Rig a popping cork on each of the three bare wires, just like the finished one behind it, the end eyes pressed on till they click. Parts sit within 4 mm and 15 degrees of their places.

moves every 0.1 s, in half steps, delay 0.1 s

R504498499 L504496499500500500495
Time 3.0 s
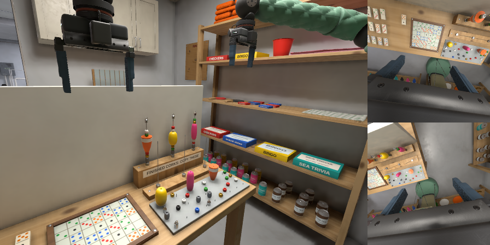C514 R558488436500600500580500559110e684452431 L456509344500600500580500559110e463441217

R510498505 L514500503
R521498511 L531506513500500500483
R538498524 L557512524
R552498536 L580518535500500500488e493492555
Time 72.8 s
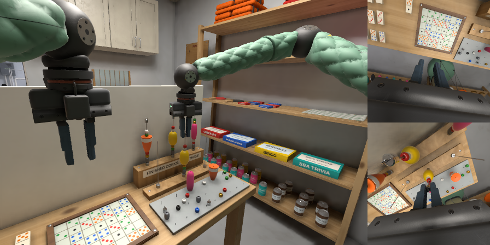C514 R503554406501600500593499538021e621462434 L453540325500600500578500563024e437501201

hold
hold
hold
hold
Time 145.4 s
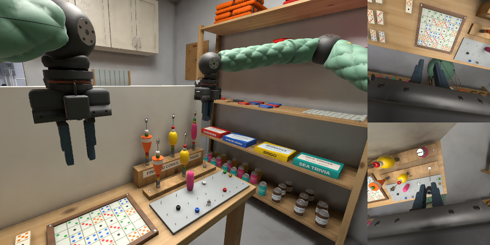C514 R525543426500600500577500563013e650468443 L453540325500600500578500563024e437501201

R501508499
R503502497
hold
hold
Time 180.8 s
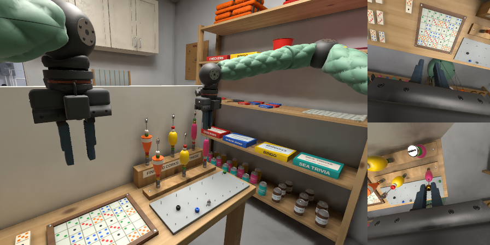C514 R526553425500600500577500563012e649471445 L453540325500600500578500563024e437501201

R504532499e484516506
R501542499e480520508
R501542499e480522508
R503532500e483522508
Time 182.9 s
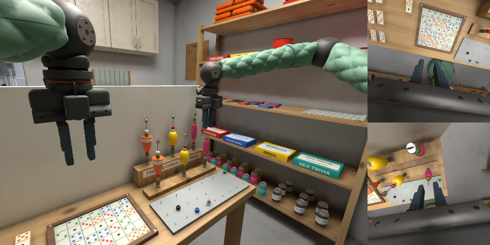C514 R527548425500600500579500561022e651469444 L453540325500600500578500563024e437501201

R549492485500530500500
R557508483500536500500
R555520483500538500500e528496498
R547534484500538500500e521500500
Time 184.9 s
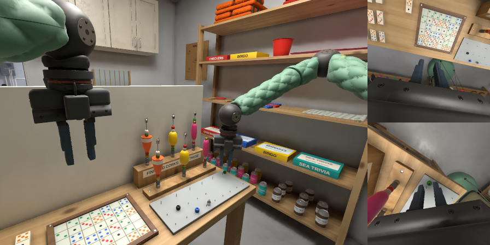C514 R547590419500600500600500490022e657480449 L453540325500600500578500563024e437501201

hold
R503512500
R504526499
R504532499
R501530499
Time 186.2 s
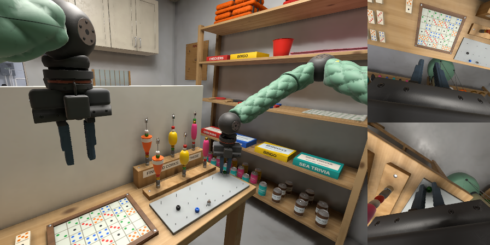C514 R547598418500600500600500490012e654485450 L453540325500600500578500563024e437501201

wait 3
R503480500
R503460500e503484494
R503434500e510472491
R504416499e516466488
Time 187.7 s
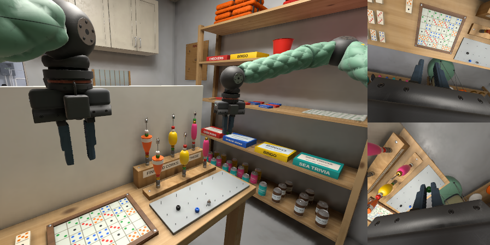C514 R545549419500600500597500525012e667466442 L453540325500600500578500563024e437501201

R468410513500466500500e468484494
R461436517500472500500e458492498
R455474516500476500500e446504503
R451502518500476500500e440514509
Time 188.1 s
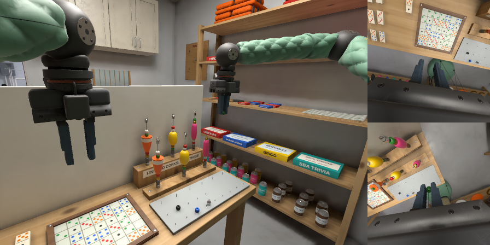C514 R537533422500600500589500546012e661463441 L453540325500600500578500563024e437501201

R451532520500474500500
R457550518500474500500
R468556513501482501500
R480546508501490501500
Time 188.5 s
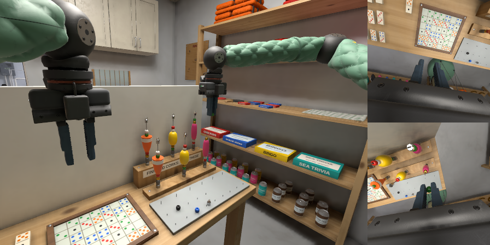C514 R527541426501600500578500562012e651469444 L452540326500600500578500563024e437501201

R493534501e474518507
R500520500
hold
hold
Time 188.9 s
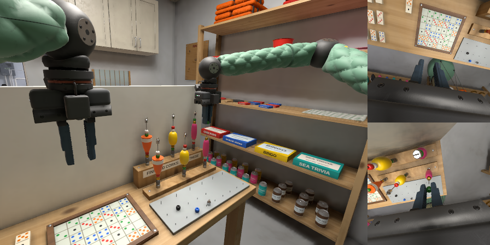C514 R525547426500600500577500564012e649471445 L453540325500600500578500563024e437501201

R503498500
hold
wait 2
R503512497
R503524497
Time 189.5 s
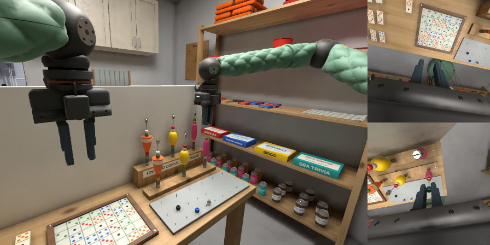C514 R525548426500600500577500564012e649471445 L453540325500600500578500563024e437501201

R504526499
R503520500
R503522500
R504528499e486514505
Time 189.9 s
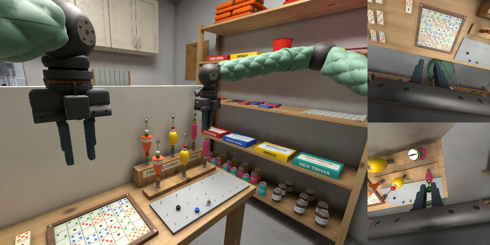C514 R525553426500600500577500563012e648474446 L453540325500600500578500563024e437501201

R504534499
R501532499
R503522500
R503508500
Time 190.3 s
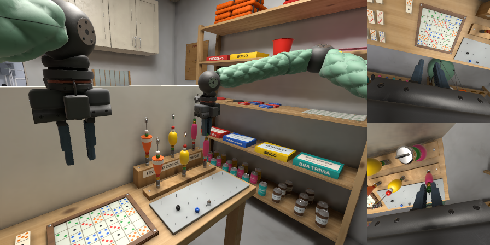C514 R525560426500600500577500563012e647476447 L453540325500600500578500563024e437501201

hold
hold
hold
R501496499500500500510
hold
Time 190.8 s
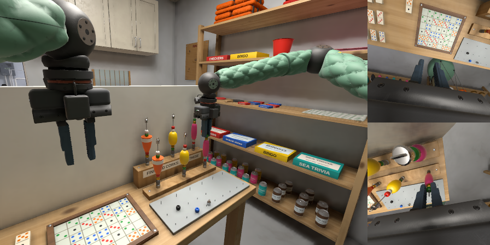C514 R525560426500600500577500563012e647476447 L453540325500600500578500563024e437501201

R503498500
hold
hold
hold
R503476497
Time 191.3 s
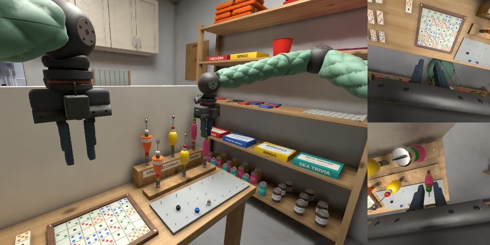C514 R525560426500600500577500563022e647476447 L453540325500600500578500563024e437501201

R503456497
R503438497e498480491
R503440494500498500497e496478490
R502452482500492500497
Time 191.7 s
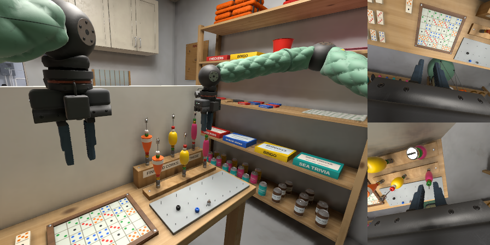C514 R525549425500600500577500564021e649472445 L453540325500600500578500563024e437501201

R502470466500484500500
R501494450500474500500
R500508441500466500500
R502520436500462500500e470514503
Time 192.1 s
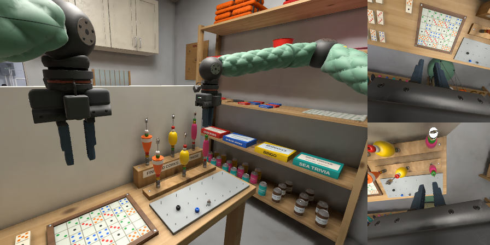C514 R525548417500600500565500576019e647471444 L453540325500600500578500563024e437501201

R502526436499460501500e467514503
R502530436499460501500
R502530436500460500500
R501534439500460500500
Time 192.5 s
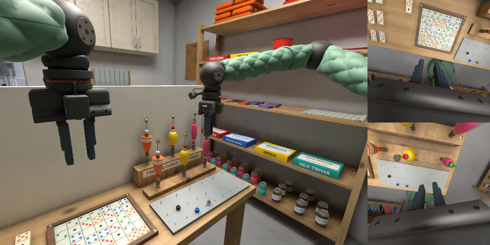C514 R525554404500600500542500591019e642473445 L453540325500600500578500563024e437501201

R501536442500460500500
R501538442500460500500
R501538442500462500500e456524502
R503538443499462501500e457522501
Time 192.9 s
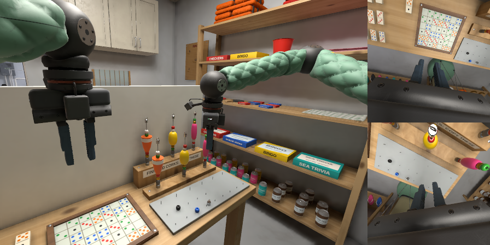C514 R524562392500600501514499599019e635478446 L453540325500600500578500563024e437501201

R501540445499462501500
R503542446500460500500
R501542448500460500500
R501544450500462500500
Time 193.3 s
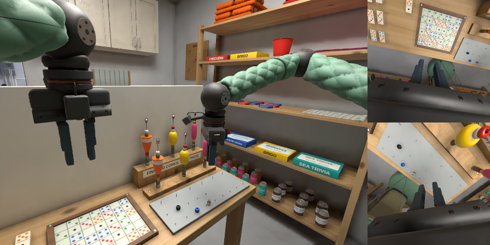C514 R524571381500600500486500599019e627482446 L453540325500600500578500563024e437501201

R501546450500462500500e452532498
R502542458500466500500e458528498
R502538463499472501500e463528498
R503534473499482501500
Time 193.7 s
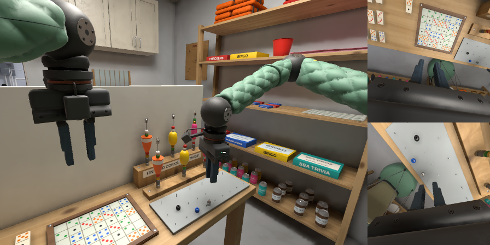C514 R524581372500600500463500593019e619487445 L453540325500600500578500563024e437501201

R504534480500490500500
R503528489
R502520496
R501508499
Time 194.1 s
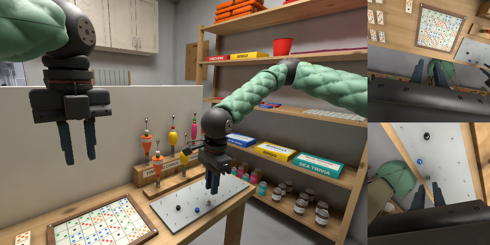C514 R524587369500600500459500591019e616491445 L453540325500600500578500563024e437501201

hold
hold
R503498500
R503500500
R503514500
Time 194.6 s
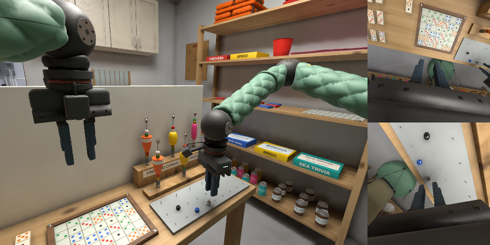C514 R524588369500600500459500591019e615491445 L453540325500600500578500563024e437501201

R501530501
R503540500
R503540500e482526501
R503532500
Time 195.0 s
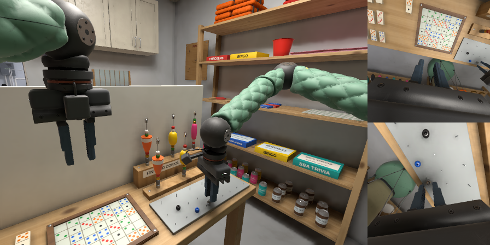C514 R524595369500600500459500591019e614495446 L453540325500600500578500563024e437501201

R503520500
hold
hold
hold
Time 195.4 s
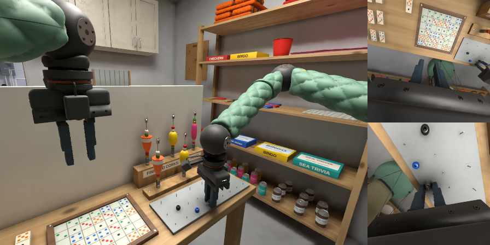C514 R524598369500600500459500591019e613497446 L453540325500600500578500563024e437501201

R501498499500500500481
hold
hold
hold
hold
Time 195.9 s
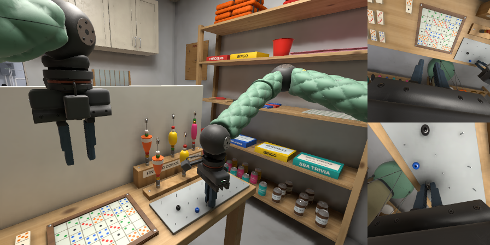C514 R524598369500600500459500591011e613497446 L453540325500600500578500563024e437501201

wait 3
R503482500
R503464500
R504440507500498500500
R504424516e527468500
R504408534500496500500e542460502
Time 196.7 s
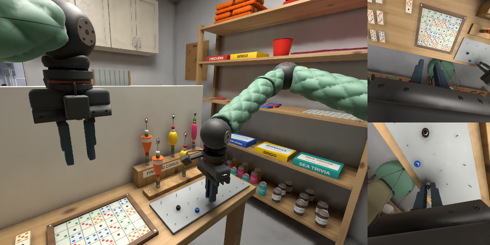C514 R524590370500600500458500591011e617491446 L453540325500600500578500563024e437501201

R505404550500494500500e552462504
R507404564500494500500e558470507
R508412571500496500500e558478507
R506418581500496500500e555484507
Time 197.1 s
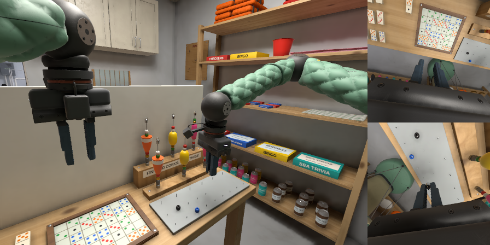C514 R525571381500600500455500589011e630484447 L453540325500600500578500563024e437501201

R506426584500494500500e552490507
R507428591500494500500e548492505
R508434592500494500500e545496505
R508442592e539500505
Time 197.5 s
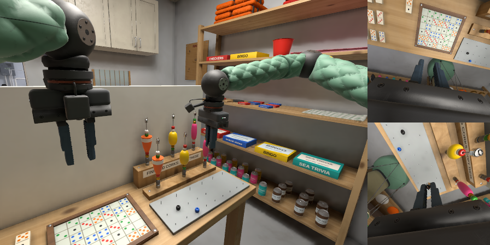C514 R526556399500600499452501587011e642481448 L453540325500600500578500563024e437501201

R507446594501496501500e534502504
R509456587501496501500
R509466575501496499500
R506480563
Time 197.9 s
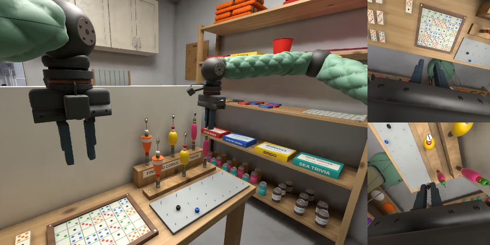C514 R527546417500600500449500586011e650481449 L453540325500600500578500563024e437501201

R504494545
R504506526
R504512510501500501500
hold
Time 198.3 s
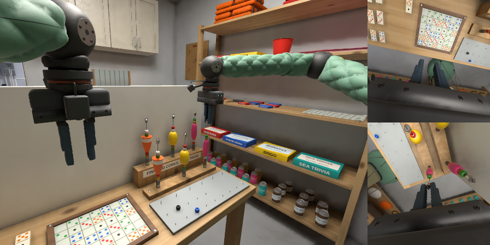C514 R527546426501600500448500586011e651483450 L453540325500600500578500563024e437501201

hold
hold
hold
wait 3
R503512500e489506502
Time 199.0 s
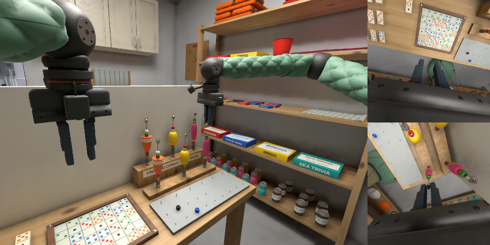C514 R527547426500600500448500586011e651483450 L453540325500600500578500563024e437501201

R504524502e487512504
R504526502e488516505
R503522500e488516505
R503516500
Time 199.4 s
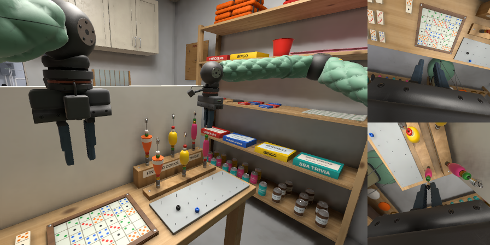C514 R527551426500600500448500586011e651484450 L453540325500600500578500563024e437501201

R504514499
R504508499
hold
hold
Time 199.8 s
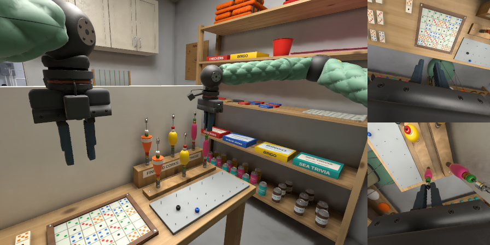C514 R527554426500600500448500586011e651485451 L453540325500600500578500563024e437501201

R501512499
R501518499
R503520500
hold
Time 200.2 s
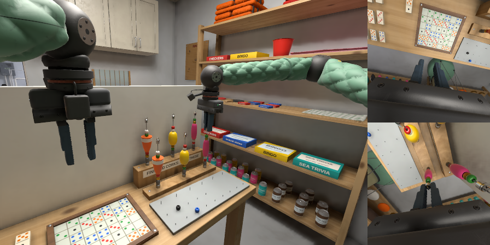C514 R527554426499600501448499586011e651486451 L453540325500600500578500563024e437501201

hold
hold
hold
R503502500
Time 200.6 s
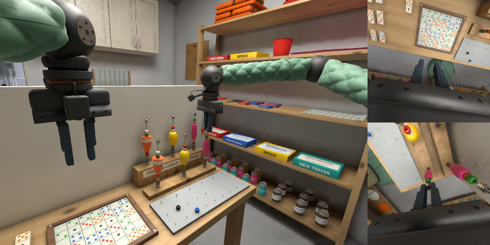C514 R527554426500600500448500586011e651486451 L453540325500600500578500563024e437501201

R504494499
R504492499
hold
hold
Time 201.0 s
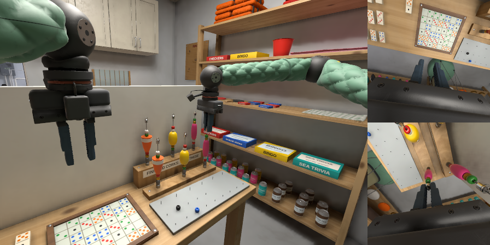C514 R527554426500600500448500586011e651486451 L453540325500600500578500563024e437501201

hold
hold
hold
R503488500
R503480500
